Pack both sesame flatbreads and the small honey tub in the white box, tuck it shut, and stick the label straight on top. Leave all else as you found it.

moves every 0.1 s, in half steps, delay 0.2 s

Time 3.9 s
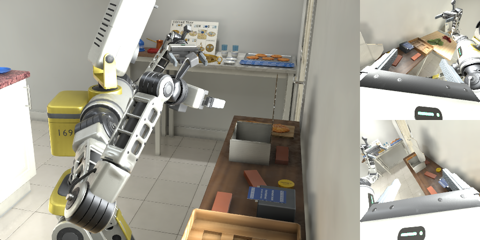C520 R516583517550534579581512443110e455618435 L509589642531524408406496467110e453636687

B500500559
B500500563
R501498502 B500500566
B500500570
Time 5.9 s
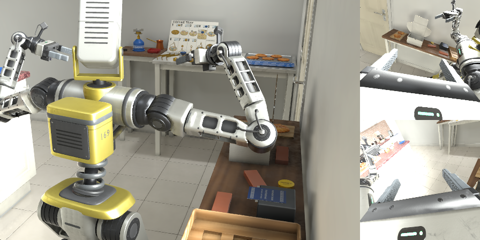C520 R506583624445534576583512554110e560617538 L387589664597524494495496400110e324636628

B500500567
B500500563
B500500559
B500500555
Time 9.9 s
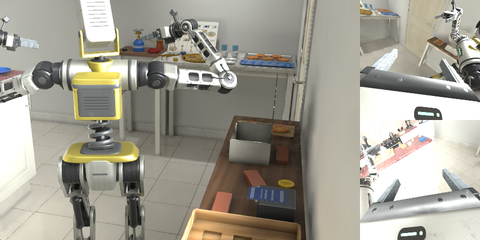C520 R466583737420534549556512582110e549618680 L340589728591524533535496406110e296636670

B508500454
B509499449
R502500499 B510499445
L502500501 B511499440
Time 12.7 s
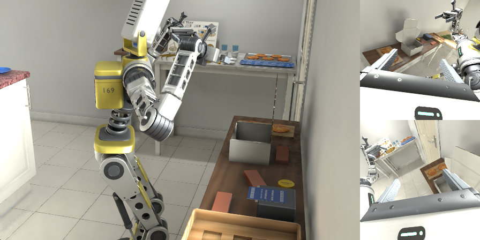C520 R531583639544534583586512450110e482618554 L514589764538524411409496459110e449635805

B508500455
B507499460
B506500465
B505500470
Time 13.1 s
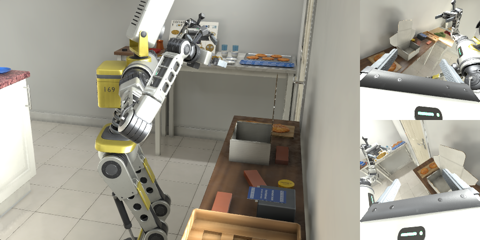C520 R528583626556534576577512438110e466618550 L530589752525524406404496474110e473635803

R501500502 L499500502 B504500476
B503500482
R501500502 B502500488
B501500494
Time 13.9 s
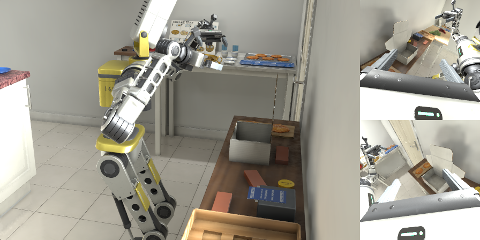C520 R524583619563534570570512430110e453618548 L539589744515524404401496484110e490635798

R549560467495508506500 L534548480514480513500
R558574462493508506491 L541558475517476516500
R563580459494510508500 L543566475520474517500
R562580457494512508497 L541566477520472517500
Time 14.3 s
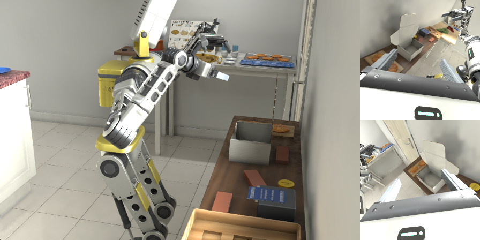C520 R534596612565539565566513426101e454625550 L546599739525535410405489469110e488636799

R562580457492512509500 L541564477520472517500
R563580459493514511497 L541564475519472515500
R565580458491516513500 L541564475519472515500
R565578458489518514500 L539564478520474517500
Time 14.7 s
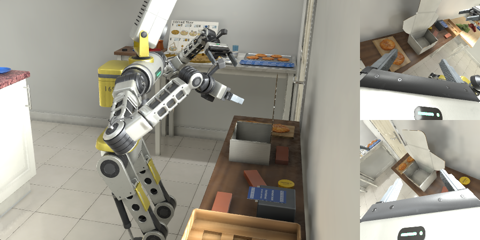C520 R546611604567546558560513421095e454628550 L554612735536550421415484451110e486633800

R563574460489518514500 L538560480520474517500
R562570463489518514496 L536556481519476515500
R559564466487518514500 L533552484516476512500e503334503
R554558470489520514500 L531548487516478512500e520340482
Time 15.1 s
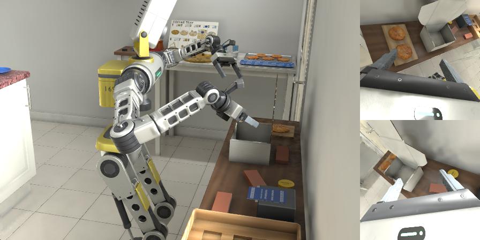C520 R562631594568558544546512412091e462629551 L564628729543568440430483431110e486611805

R552558470489520514500 L531548485514478513500e543366460
R559566466487520514500 L534552480515476514500
R566572462486522517495 L537558479519474515500
R569576459487524519500 L539562478519474515500
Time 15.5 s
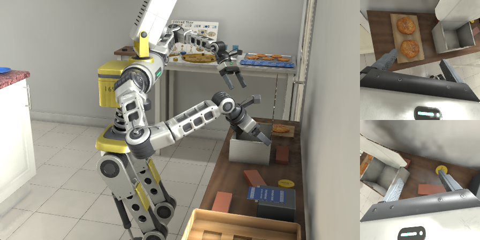C520 R573643588567567531534509406091e470633554 L569638726544577455443485419110e491586800

R568572461486524517500 L537560479519474515500
R554560470487520514500 L537560477519472515500e586474410
R539544476491516511500 L535558477519474515500e582508426
R521522487 L528548481517478514500e565524445
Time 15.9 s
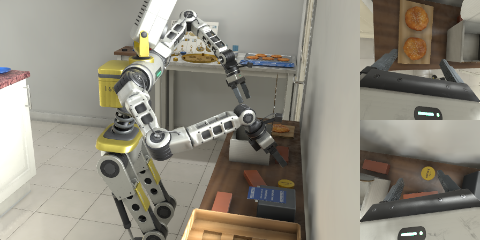C520 R589661579560579511515502401086e487638563 L579653720540589478464494407110e514566776

R507504496498504501500 L521534486511484509500e546524464
L510518493506492505500e523514481
Le507504494
hold
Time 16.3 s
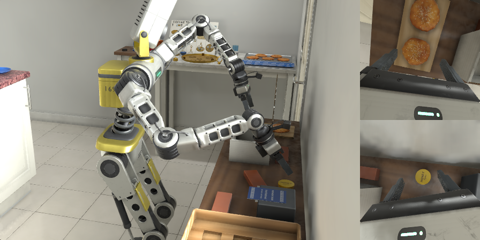C520 R591664577558581507511500401086e490638564 L583662717534594492476500403110e525570767

hold
hold
L507520502499506498500e507522510
L514540506499510498500e515542516
L515552508500512500500e518544511
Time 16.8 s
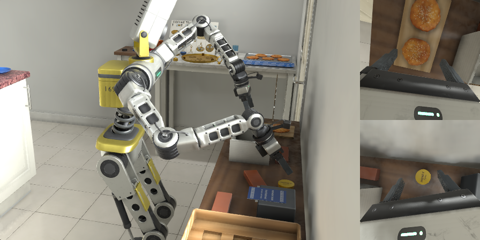C520 R591664577559581507511500401086e490638564 L584663717535593491474500403110e525572768

L514552504500512500500
L509544502498508501500
L504534501
L500528500
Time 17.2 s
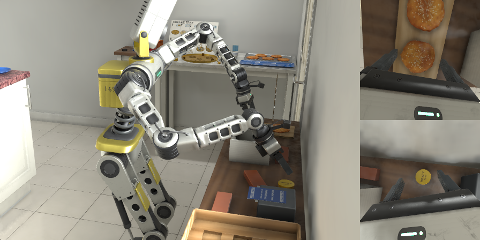C520 R591664577559581507511500401086e490638564 L587674718534593488467500406110e529581769

L500526500
L502522499
L502516499
L500508500
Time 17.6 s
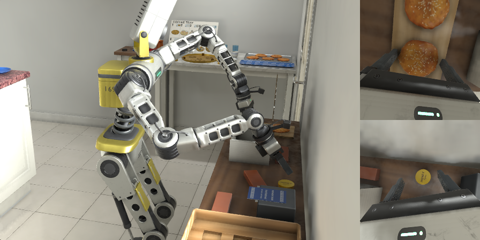C520 R591664577559581507511500401086e490638564 L587680718534593487467499406110e531583767

hold
hold
L500504500500500500482
L500502500
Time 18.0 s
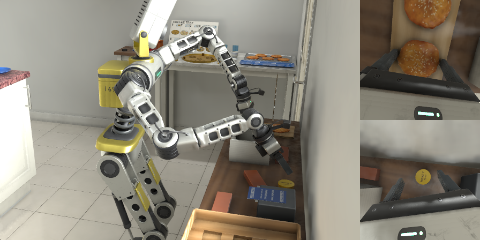C520 R591664577559581507511500401086e490638564 L587681718534593488467500406110e532583767

hold
hold
L500502500500500500490
L500502500500500500490
L500502500500500500497
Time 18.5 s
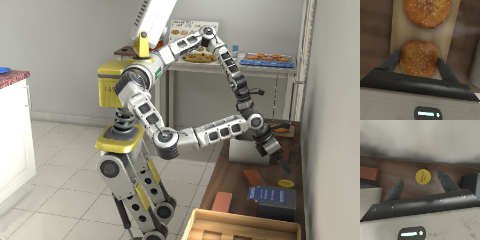C520 R591664577559581507511500401086e490638564 L587681718534593487467500406083e532583767

hold
L500496500500500500492
L500484500
L500480500500500500490
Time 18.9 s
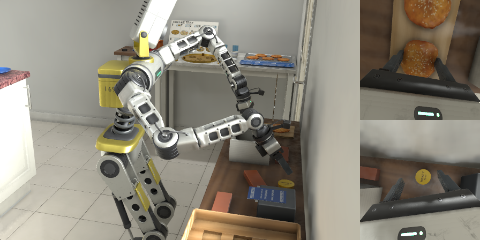C520 R591664577559581507511500401086e490638564 L587681718534593487467500406073e531583767

hold
L498500501501500502497
hold
L500492500500500500490
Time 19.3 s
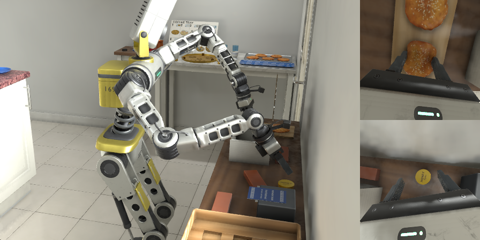C520 R591664577559581507511500401086e490638564 L587678718534593487467499406063e531582768

L500474500500500500490
L501458502500500500493
L501446502
L500454500
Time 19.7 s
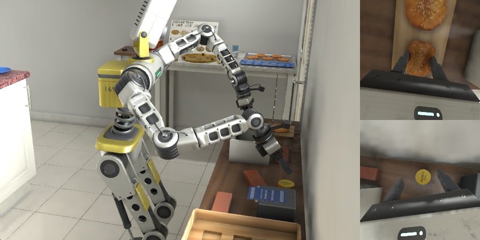C520 R591664577559581507511500401086e490638564 L587674718534593487467499406047e529579769

L499478498
hold
hold
hold
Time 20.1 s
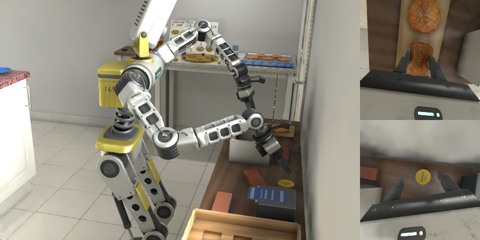C520 R591664577559581507511500401086e490638564 L587666718534593487467499406047e527577770

L481488512499502498500
L460476528499506496500
L443464542498508492500
L429458550495508491500
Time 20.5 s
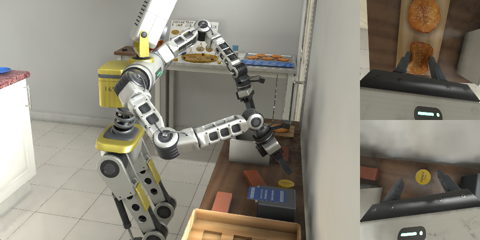C520 R592664577558581507511500401086e490638564 L584665720535593487465500406047e522575775

L424456554495510491500
L425458551498510492500
L444468537499508496500e416560569
L463480523499504498500e446560543
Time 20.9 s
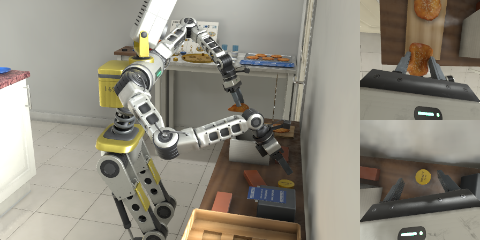C520 R591664577559581507511500401086e490638564 L571656730540590482460499409047e506577790

L473486521499502498500e457560531
L473486521499504498500e458576529
L472486519499504498500e464616527
L470498513499504496500e472664510
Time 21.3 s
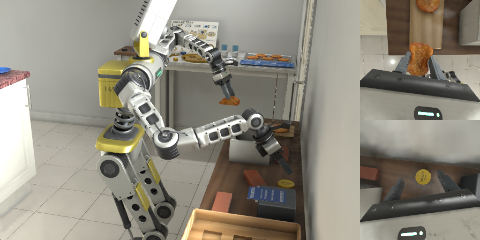C520 R592664577558581507511500401086e490638564 L561651736542588479456500410047e491591802

L462528513499504496500e464678490
L459556508499504498500e453648476
L470574490500500500500e466588477
L488572468e495530489
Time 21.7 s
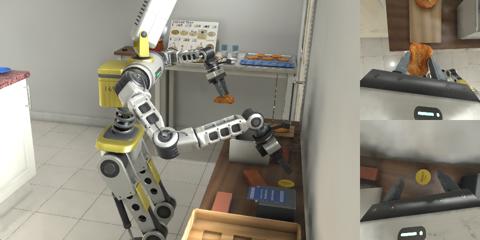C520 R591664577559581507511500401086e490638564 L554651739544587476452500412047e483624804

L502536458501496502500e534486501
L511494459e559464501
L513478461501496502500e564488490
L515480458501494502500e566530470
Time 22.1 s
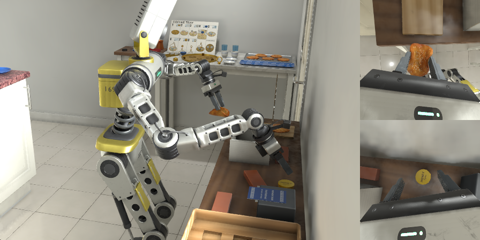C520 R591664577559581506511500401086e490638564 L551664733544587477453500412047e486632801

L520472446500494500500e582556445
L524464432501496502500
L527458423501494502500e611530417
L529456414501494502500e612492419
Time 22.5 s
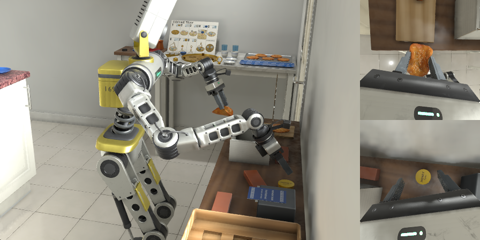C520 R591664577559581506511500401086e490638564 L555658722544587479457500410047e504641789

L530456410500494500500e605464423
L529460408500492500500e594448424
L529468406501492502500e581440422
L529474402501492502500e569436423
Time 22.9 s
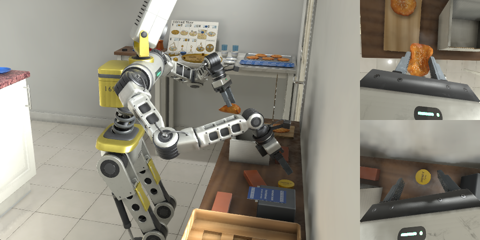C520 R591664577559581506511500401086e490638564 L560650705544588481461500408047e522638776

L529482400498492501500e556432423
L527490400498494501500e544448416
L527494400499494502500e533470407
L526496398499492502500
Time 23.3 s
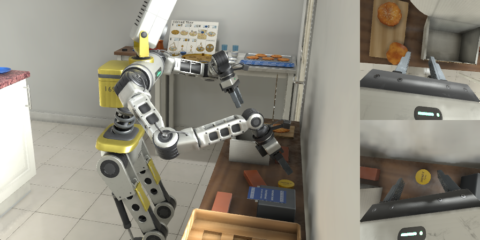C520 R591664577559581506511500401086e490638564 L567644681544589485468500405047e541621753

L526498398498492501500
L526500398498494501500
L525500407498494501500
L520498427500496500500
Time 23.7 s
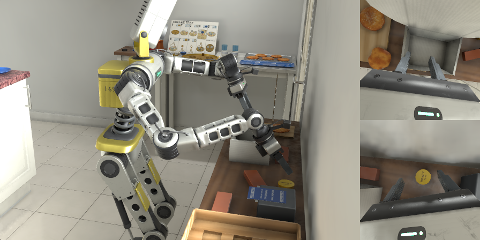C520 R591664577559581506511500401086e490638564 L572643661543590488473500404047e544618736

L511500453498498501500
L504500480
L501502498498500501500
hold
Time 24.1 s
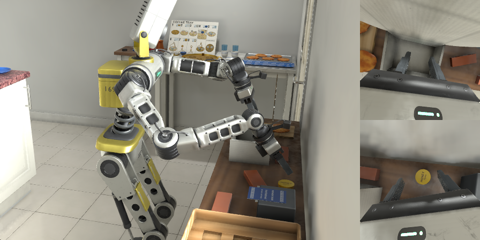C520 R591664577559581506511500401086e490638564 L576643645543590490477500403047e543615719

hold
L499504523500502500507
L496508549501504502517
L495514574501506504500
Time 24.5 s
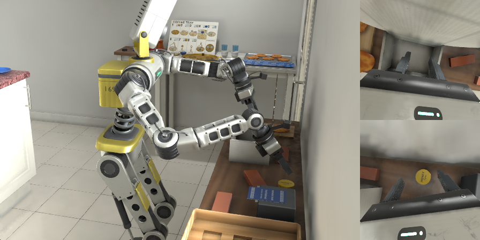C520 R591664577559581507511500401086e490638564 L576643645543590490476500403047e544616721

L493516590501508504511
L491518597501508504500
L490518599501508504511
L490520599502508506500
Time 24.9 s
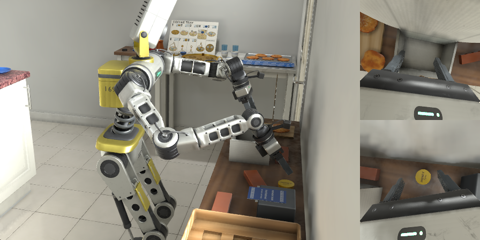C520 R591664577559581507511500401086e490638564 L575646660541591488472500404075e544619734

L491520597502506506510
L493524596501506504500
L490530595501508504510
L491540590502508506500
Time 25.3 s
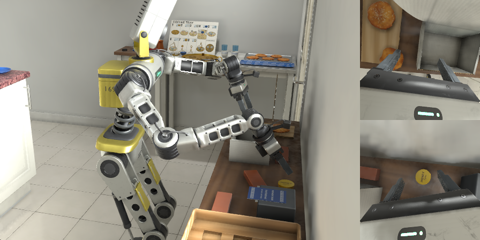C520 R591664577559581507511500401086e490638564 L573650682537592487467500406096e539623756

L493548581502506506504
L494546564502504501500
L495536545502504501500
L499520523501502502500
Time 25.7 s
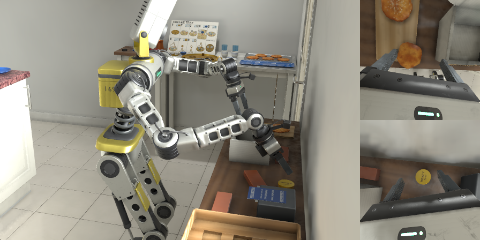C520 R591664577559581507511500401086e490638564 L571660703533593485461500408110e526626778

L500506508
hold
hold
L502510499502492501500
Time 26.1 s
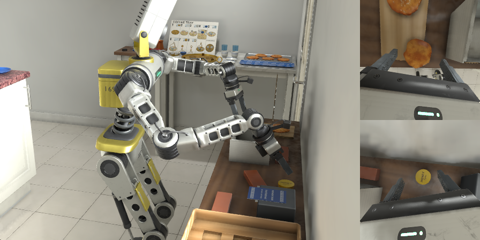C520 R591664577559581507511500401086e490638564 L571664708533593485460500408110e524626781

L504522499506484505500
L506534498511476507500
L506540500512472507500
L506544500508478506500
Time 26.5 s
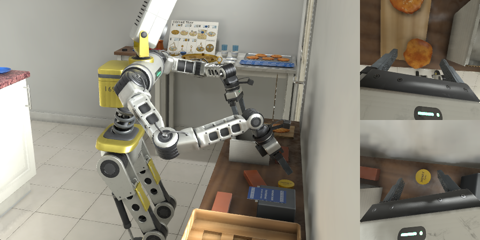C520 R591664577559581507511500401086e490638564 L571666708532594489466501406110e525627779

L504546501505486503500
L502540501
L500534500500498500500
L502526499
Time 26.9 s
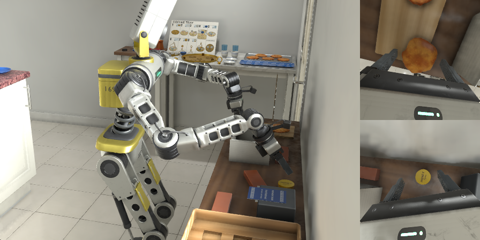C520 R591664577559581507511500401086e490638564 L573676708529596501481506402110e528631773

L502520499
L500510500
hold
hold
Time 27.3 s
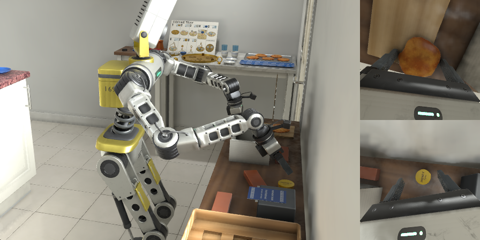C520 R591664577559581507511500401086e490638564 L573682708529596501482506402110e527634773

L500502500501500502468
hold
hold
hold
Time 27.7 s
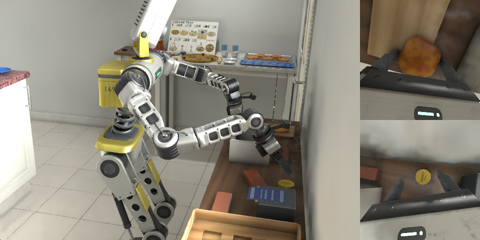C520 R591664577559581507511500401086e490638564 L573682708529596502483508402088e527634773

hold
L498502499
hold
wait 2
L498502499498500501490
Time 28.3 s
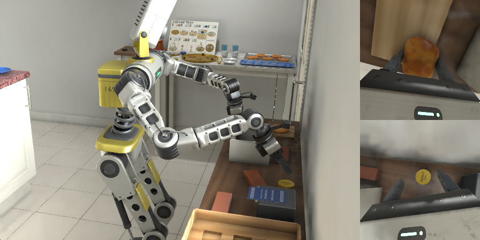C520 R591664577559581507511500401086e490638564 L573681708529596502482507402079e527634773

L498502499498500501490
L499502498498500501490
L500502500498500501490
hold
hold
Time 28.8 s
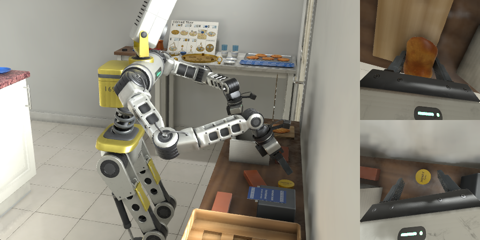C520 R591664577559581507511500401086e490638564 L573681708529596502482507402061e527634773

hold
hold
L506482498500500500494
L514460498
L527446494498500501500
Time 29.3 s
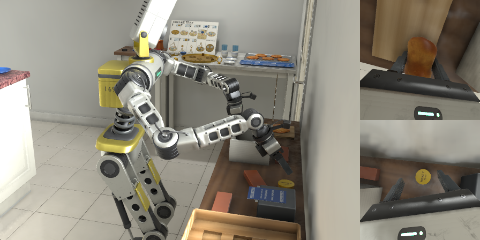C520 R591664577559581507511500401086e490638564 L573681708529596501482507402054e527634773

L533448492
L521468494
hold
hold
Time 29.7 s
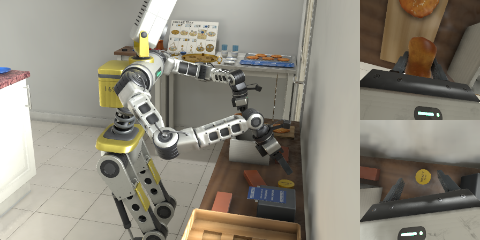C520 R591664577559581507511500401086e490638564 L579670707528596501482506402055e530630770

L500500500
L499496498
L495482489
L489462476499502498497
L483440463498502499496
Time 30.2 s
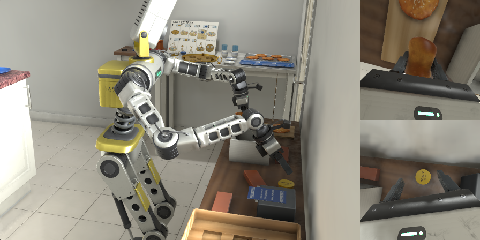C520 R591664577559581507511500401086e490638564 L579670706528596501482506402055e531629770

L480426454498502499500
L479426444498502499500e530460460
L483432436498502499500e532436459
L489444428497502497500e531430449
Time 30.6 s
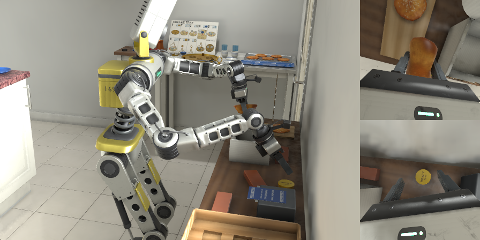C520 R591664577559581507511500401086e490638564 L575657699530595499481505402051e535625765

L495456418497502497500e526450440
L501470410496502499500
L506484407496502499500
L510496405
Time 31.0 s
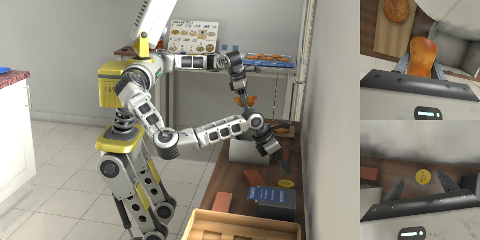C520 R591663577559581506511500401086e490638564 L573644680532595496479503402051e543611748

L511498403497502497500
L511502403
L511504409497502497500
L511502424
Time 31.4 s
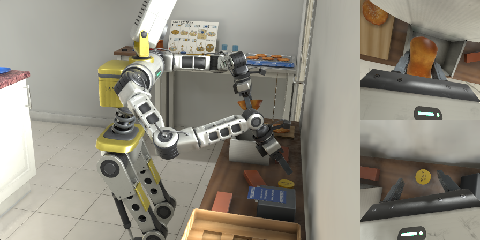C520 R591664577558581506511500401086e490638564 L574643662532595494478501402051e545610734

L508500443498502499500
L504500470
hold
hold
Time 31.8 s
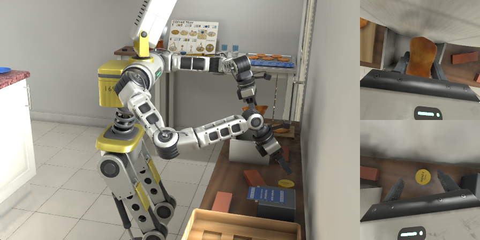C520 R591664577559581506511500401086e490638564 L576643644533594493477500403051e543608716

hold
L503526503499502498500
L504556505
L504584505
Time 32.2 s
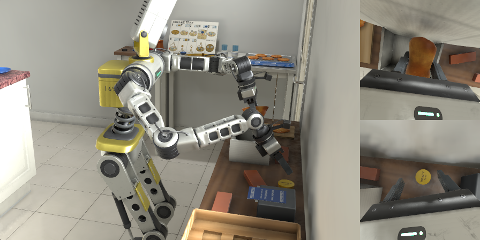C520 R591664577559581507511500401086e490638564 L577644643533594492477500403051e543609717

L501600504
L500608500
L500604500
L500580500
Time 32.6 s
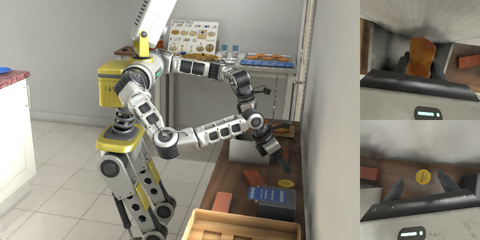C520 R591664577559581507511500401086e490638564 L577660644534594492476500403051e543617719

L500554500
L500534500
L500522500500500500540
L500510500500500500540
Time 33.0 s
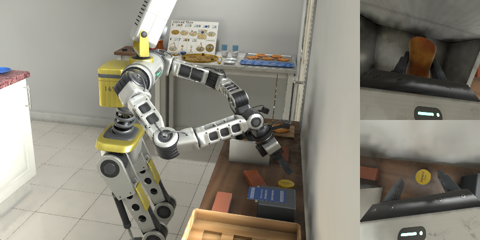C520 R591664577559581507511500401086e490638564 L577679644534594492476500403051e541626719

L500504500500500500536
L500500500
hold
hold
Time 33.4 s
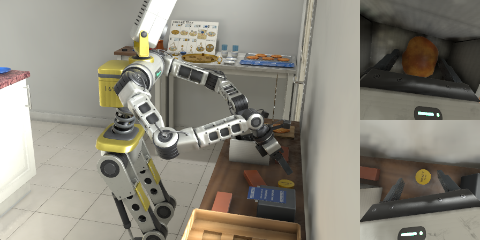C520 R591664577559581507511500401086e490638564 L577682644534594492476500403104e541627719

hold
hold
L496474501
L494446502
